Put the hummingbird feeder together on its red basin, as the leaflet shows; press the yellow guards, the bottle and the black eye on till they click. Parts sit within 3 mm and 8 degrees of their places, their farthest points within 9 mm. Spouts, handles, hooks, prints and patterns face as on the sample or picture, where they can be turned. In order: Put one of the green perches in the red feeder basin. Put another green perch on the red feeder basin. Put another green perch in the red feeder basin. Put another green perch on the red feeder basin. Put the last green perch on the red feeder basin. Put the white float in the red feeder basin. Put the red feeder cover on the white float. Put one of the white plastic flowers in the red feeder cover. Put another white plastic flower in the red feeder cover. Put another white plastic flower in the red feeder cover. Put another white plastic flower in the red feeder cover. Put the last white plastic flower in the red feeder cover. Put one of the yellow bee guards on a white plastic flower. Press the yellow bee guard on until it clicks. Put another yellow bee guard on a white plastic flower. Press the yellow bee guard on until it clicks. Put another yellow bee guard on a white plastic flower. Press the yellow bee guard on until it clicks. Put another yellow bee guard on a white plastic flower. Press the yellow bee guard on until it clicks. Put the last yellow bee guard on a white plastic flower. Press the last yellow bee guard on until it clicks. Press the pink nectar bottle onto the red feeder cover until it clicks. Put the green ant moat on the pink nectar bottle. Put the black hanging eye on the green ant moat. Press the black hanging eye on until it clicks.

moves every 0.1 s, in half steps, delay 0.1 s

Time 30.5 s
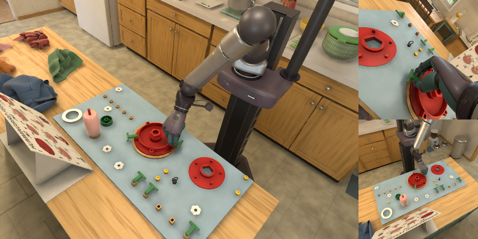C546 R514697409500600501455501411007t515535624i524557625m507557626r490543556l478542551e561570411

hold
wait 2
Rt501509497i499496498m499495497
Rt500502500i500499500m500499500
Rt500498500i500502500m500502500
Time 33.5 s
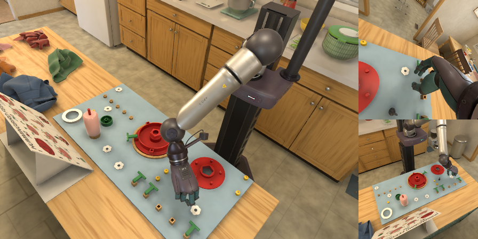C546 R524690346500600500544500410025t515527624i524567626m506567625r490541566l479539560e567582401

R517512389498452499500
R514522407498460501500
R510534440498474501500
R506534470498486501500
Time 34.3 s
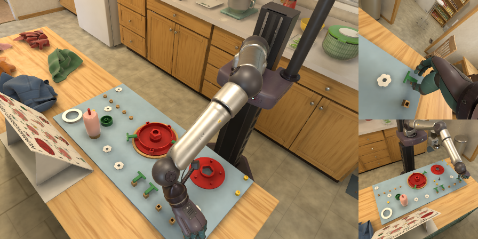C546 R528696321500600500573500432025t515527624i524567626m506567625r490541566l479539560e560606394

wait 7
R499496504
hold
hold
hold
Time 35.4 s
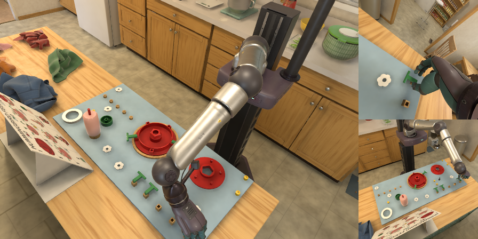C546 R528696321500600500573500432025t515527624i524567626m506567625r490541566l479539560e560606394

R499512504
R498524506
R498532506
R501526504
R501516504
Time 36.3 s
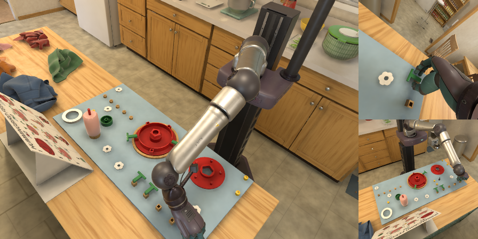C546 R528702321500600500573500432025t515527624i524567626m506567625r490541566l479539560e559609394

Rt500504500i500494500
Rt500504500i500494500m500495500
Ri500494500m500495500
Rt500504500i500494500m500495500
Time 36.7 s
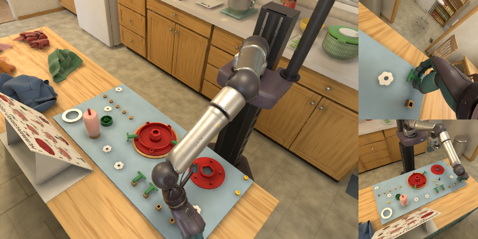C546 R528702321500600500573500432015t515531624i524560626m506562625r490541566l479539560e559609394

Rt500504500i499493499m500495500
Rt500504499i499497499m500498499l500500499
Rt501510496i498495497m500496497r500500497l500500498
Rt502517494i498493496m499494496l501500497
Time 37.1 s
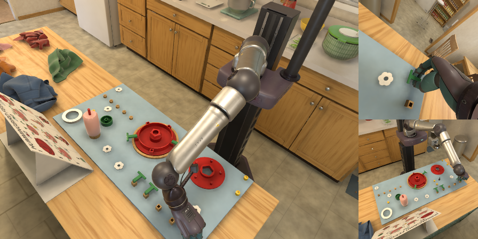C546 R528702321500600500573500432009t515533625i524556626m506558626r490541566l479539560e559609394

R499496504i498492496m499493496r500500497
R499480504i498491497r500500497l501501497
R499462504r500500497
R497442510500506500500l500500498
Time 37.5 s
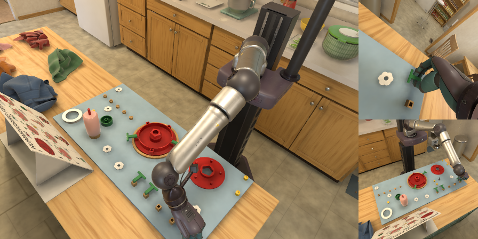C546 R528701321500600500573500432007t515535624i524556625m506558625r490540563l479539557e559609394

R493432519501514498500m500493497r500500497l500500498
R486444531501528498500
R480466544500540500500r500501497l500501498
R476486552500548500500
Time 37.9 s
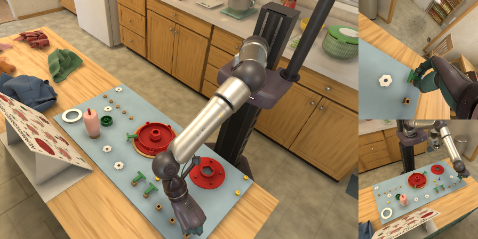C546 R527692323500600500569500427007t515535624i523556626m506558624r490540559l479540554e561600395

R475494555500550500500
R473494555500550500500r500501498l500501498
R473494557500550500500
R473494555500550500500
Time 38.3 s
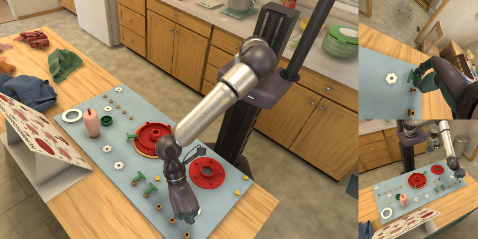C546 R523690331500600500546500411007t515535624i523556626m506558625r490541557l478541552e565590398

R475496555500550500500r499501499
R473496555500552500500
R473496557500552500500
R473496557500552500500
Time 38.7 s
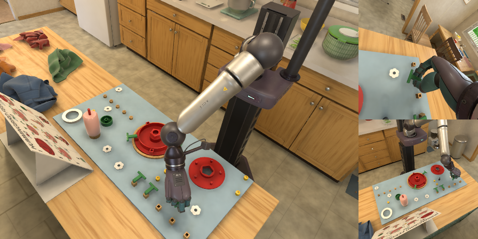C546 R519690339500600500523499403007t515535624i523556626m506558625r490542556l478542551e568582400

R473496557500550500500
R473496555500550500500
R473494555500550500500
R473496555500550500500
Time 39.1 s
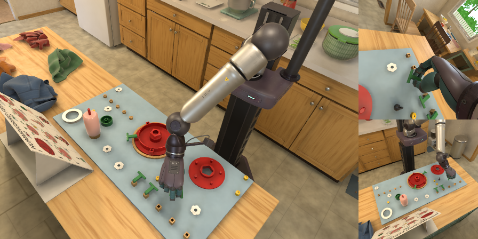C546 R514689348500600499490499400007t515535624i523556626m506558625r490542556l478542551e570577403

R473494555500550500500
R473496555500552500500
R475496555500552500500
R475496555500552500500
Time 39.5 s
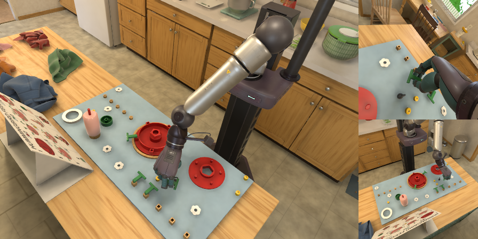C546 R510689356500600499466499406007t515535624i523556626m506558625r490542556l478542551e573573405

R475496555500550500500
R473496555500550500500
R473496557500550500500
R473496555500552500500
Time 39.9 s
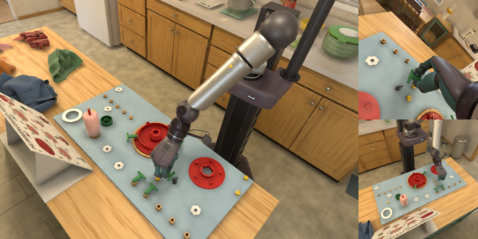C546 R505688365500600499437499422007t515535624i523556626m506558625r490542556l478542551e575570406

R473496555500552500500
R473494555500550500500
R473496555500550500500
R473496555498550499500
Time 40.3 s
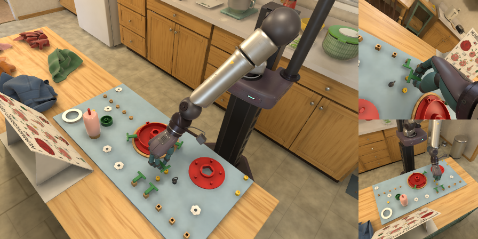C546 R501688374500600498417499444007t515535624i523556626m506558625r490542556l478542551e576568408

R475496555498552499500
R475496555500552500500
R473496555501552498500
R473496555501550498500
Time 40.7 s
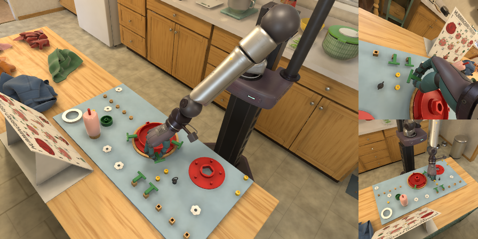C546 R497687382500600498406499466007t515535624i523556626m506558625r490542556l478542551e575567409

R473498555501550498500
R476506554500548500500
R477516550500544500500e474510497
R484530537500532500500e477522486
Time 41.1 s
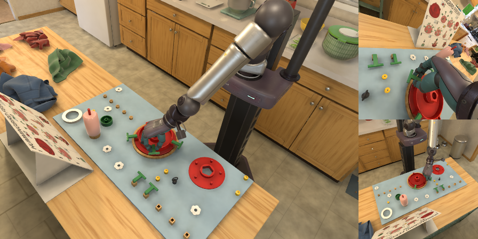C546 R492687391500600498400500498007t515535624i523556626m506558625r490542556l478542551e571565412

R490536522e483530479
R496530509500508500500e495526480
Re499518487
hold
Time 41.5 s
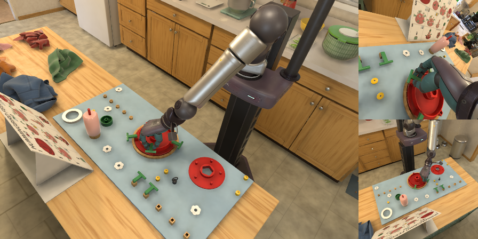C546 R490692396500600498401500512007t515535624i523556626m506558625r490542556l478542551e568569409

hold
hold
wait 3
R501500502498502499500
R499500502498506499500
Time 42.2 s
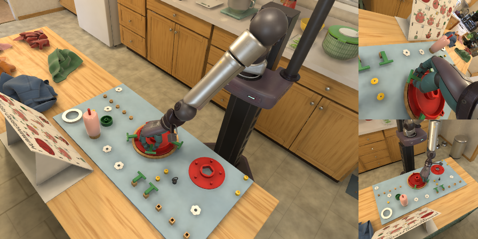C546 R490693396500600498401500513007t515535624i523556626m506558625r490542556l478542551e568570408

R499502502498510501500
R497502503498514501500
R499506502498512501500
R499508502
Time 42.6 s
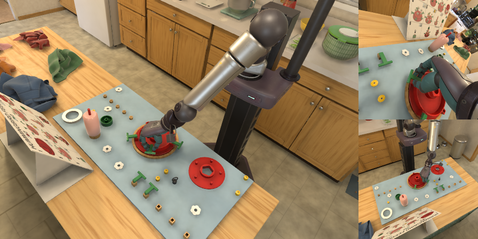C546 R490693395499600497402500518007t515535624i523556626m506558625r490542556l478542551e568570408

R499512502
R499512502
R499514502
R501514502
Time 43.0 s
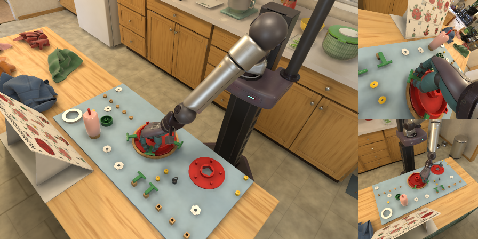C546 R489695395499600496402500520007t515535624i523556626m506558625r490542556l478542551e568572407

R501514502
R501514502t501515495i499491497m499494498r500501500
hold
hold
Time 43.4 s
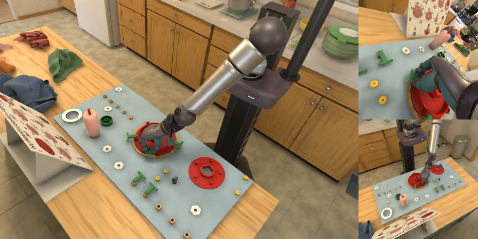C546 R490698395499600496402500520007t515535624i524556626m506558625r490543556l478542551e569574405

hold
R499500504
hold
hold
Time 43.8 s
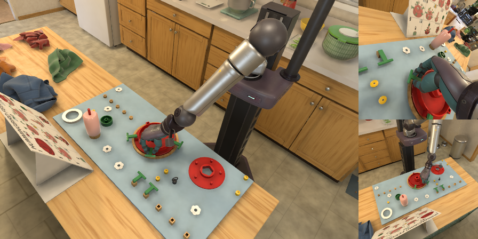C546 R490698395499600496402500520007t515535624i525556626m506558625r490543556l478542551e569575404

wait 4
Rt501509497i499495498m500496498
Rt500502500i500499500m500499500
Rt500498500i500502500m500502500
Rt500496500i500504500m500504500
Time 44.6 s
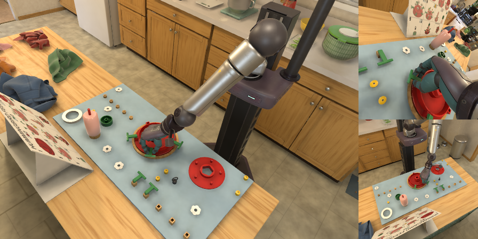C546 R490698396499600496402500520008t515534624i525556626m506558625r490543556l478542551e569575404

Rt500495500i500509500m500506500r500499501l500499501
R499500502t500494500i499509500m500505500r500500503
Rt500498500i499505500r500499504l501498505
Rr500499503l501499504
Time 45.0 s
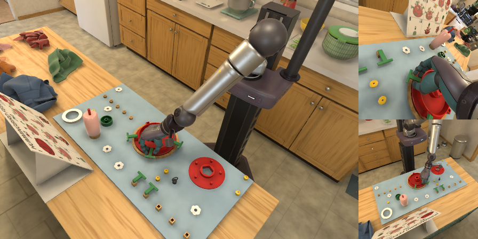C546 R489698396499600496402500520020t515529624i525564626m506564625r490542557l478541552e569575404

R499490502r500498506l501498504
R500470500500502500500l500500504
R495456488500508500500t500498501i500502500m501502500r500499504l500500504
R487458463502522499500r500500502
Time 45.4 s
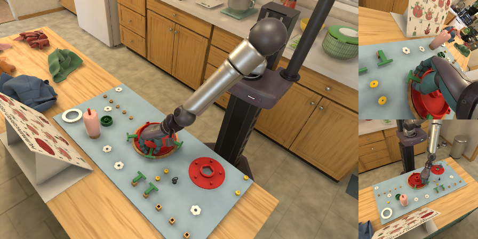C546 R489698395499600496402500520022t515528624i524565626m506565625r490541562l479539556e568574405

R477470438502534499500t500499500r500500502
R471486420503544497500
R469496413503546497500
R470500411503548497500
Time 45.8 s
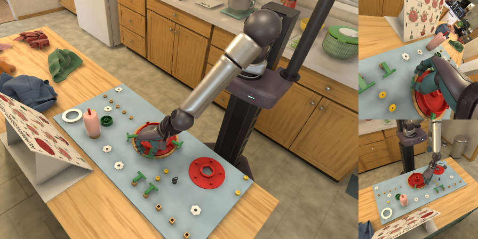C546 R486692387499600498407500536025t515527624i524567626m507567625r490541566l478539559e563572408

R472502412502548499500
R472506416502546499500
R477514430501538498500
R486524453501526498500
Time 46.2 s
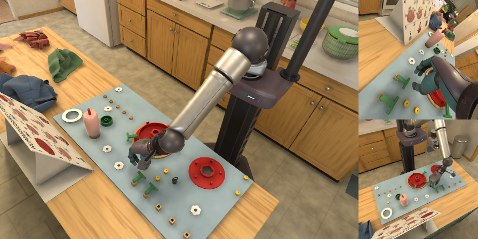C546 R481692373500600500420500559025t515527624i524567626m507567625r490541566l478539559e557584403

R494528478
R498522493
hold
R499502502
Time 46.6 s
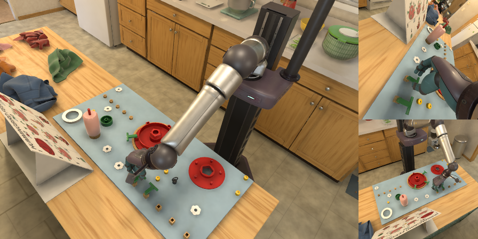C546 R480696366501600500427500568025t515527624i524567626m507567625r490541566l478539559e553594401

hold
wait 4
R499512502
R499524502
R501530502
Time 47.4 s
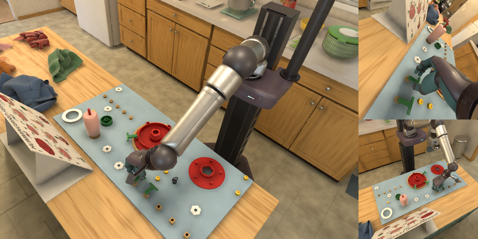C546 R479697366500600500427500568025t515527624i524567626m507567625r490541566l478539559e553594400

R501526502
R501516502
hold
hold
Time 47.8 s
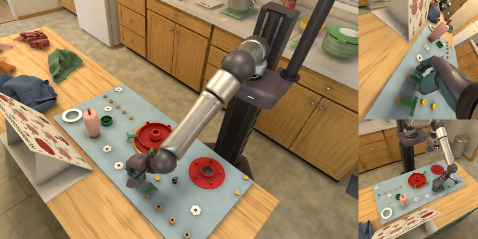C546 R480702366500600500427500568025t515527624i524567626m507567625r490541566l478539559e553597399

Rt500505500i500494500m500495500
R499498504
Ri500493500m500495500
Rt500504500i500493499m500495500
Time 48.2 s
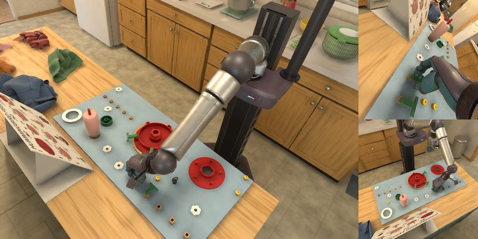C546 R480702366500600500427500568018t515530624i524563626m507563625r490541566l478539559e553598399

Rt500504500i500493499m500495500
Rt500504500i500494500m500495500
Rt500499500i499500500m500494500
Rt500503499i499498499m499498499
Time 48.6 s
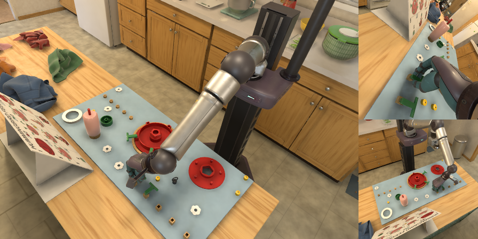C546 R479702366500600500427500568010t515533625i524557626m507558626r490541566l478539559e553597399

Rt501511497i499495498m499496498r500500498l501500499
Rt502518494i499492497m499495496r500500497l501500497
R501496502t502519494i498491497m500493496
R499482502i498490496m500492496r500500497
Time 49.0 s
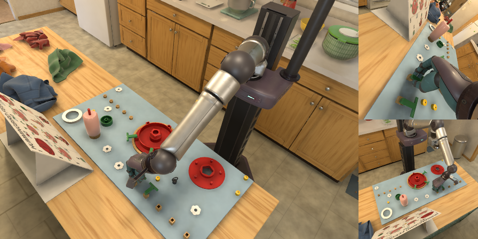C546 R479702366500600500427500568008t515534624i524557626m506557625r490541565l479539558e553598399

R501466502r500500497l501501498
R502444507l501501498e503460513
R508432519t501517494r500500497l500501498e508444519
R518432548e518422525
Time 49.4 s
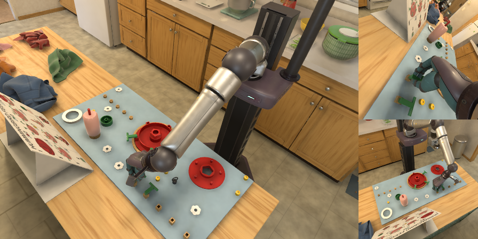C546 R479699366500600500427500568007t515535624i524556625m507557625r490540562l479540556e553594400

R532444581r500501497l500500498e531410531
R544464609e536408534
R550480623t502517494r500501497l500501498
R551492627502500499500
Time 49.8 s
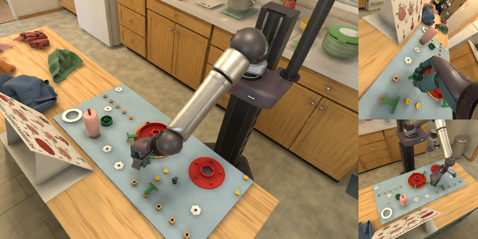C546 R483689374500600500427500568007t514535624i524556625m507557625r490541559l479540554e558580405

R553496628
R553496628r500501499l500501499
R553496628
R553496630501502498500
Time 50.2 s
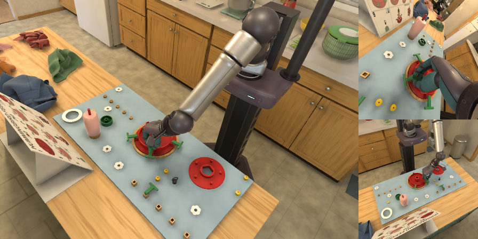C546 R491688394501600501427500568007t514535624i524556625m507557625r490541557l478541552e564569410

R553498630e525458531
R553498630e523462531
R554500626502500499500
R549508619
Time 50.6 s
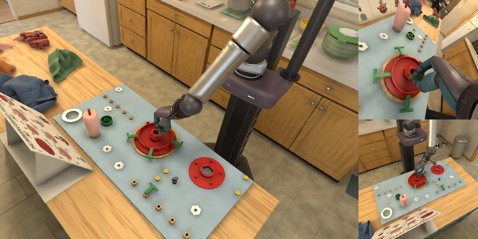C546 R501687417501600501427500568007t514535624i524556625m507557625r490542556l478542551e569562415

R543520602502500499500
R529532572
R516536540
R506526516
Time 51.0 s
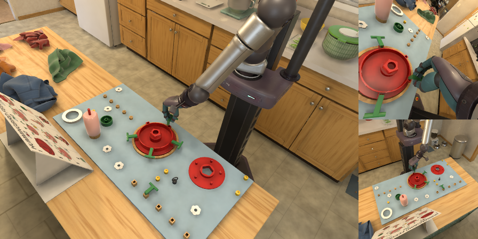C546 R508690435502600502427500568007t514535624i524556625m507557625r490542556l478542551e572561415

Rt503517494m499491496r499501500
hold
hold
R499500502
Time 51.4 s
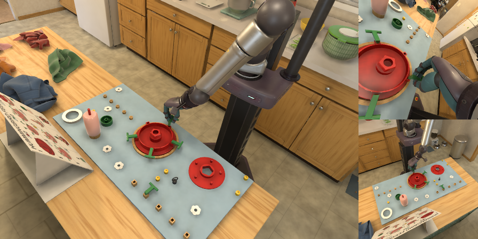C546 R509693436502600502427500568007t515535624i524556625m507557625r490543556l478542551e572564412

hold
hold
hold
R499500502
hold
R500500500
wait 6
R499500504501502498500
R499500504501504496500
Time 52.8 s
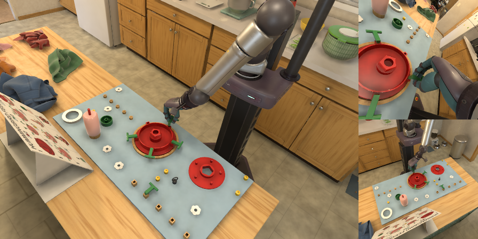C546 R509693436502600502427500568007t515535624i524556625m507557625r489543556l478542551e572564412

R499502504503506495500
R499502504503506495500
R499504504503506495500
R499508504
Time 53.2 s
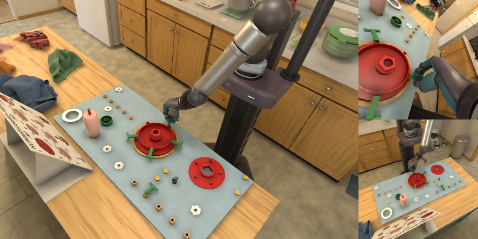C546 R509694436504600503429501570007t515535624i524556625m507557625r489543556l478542551e569564413

R499512504
R501514504
R501514502
R499514502
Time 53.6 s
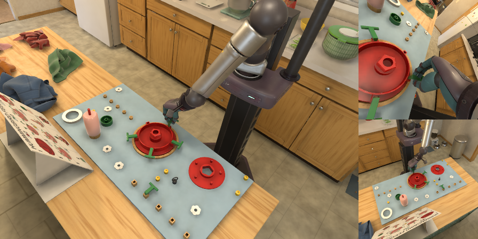C546 R509695437506600504430501571007t515535624i524556625m507557625r489543556l478542551e567565413

R499514502
R499514502
R499510502
hold
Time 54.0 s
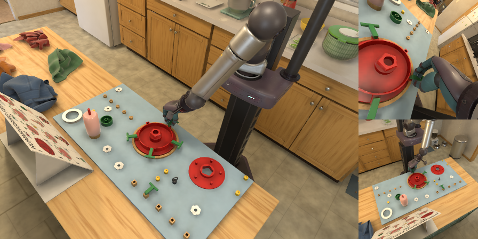C546 R509698437506600504430501571007t515535624i524556625m507557625r489543556l478542551e567567411

hold
R501500502
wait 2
Rt502511497i498494498m499495498
Rt500502500i500499500m500499500
